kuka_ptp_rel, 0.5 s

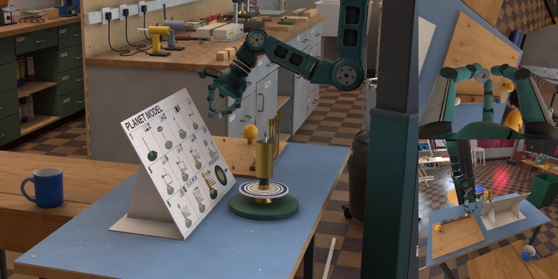R joints -28 -6 120 20 -83 85, 424 164 180, 61 -7 -79, 30 -90 31, 25, tips 0 -24 152, 12 7 149, -21 12 153. Torso joints 820. Base. Camera -968 1609 647, 67 -69 -27, -71 -70 0

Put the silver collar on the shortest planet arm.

PTP_REL {A1 -20.32, A2 -5.98, A3 14.99, A4 -6.35, A5 -5.40, A6 12.36}
GRIP(10.7)
SET_middle({middle_x 1.0, middle_y 0.3, middle_z -0.4})
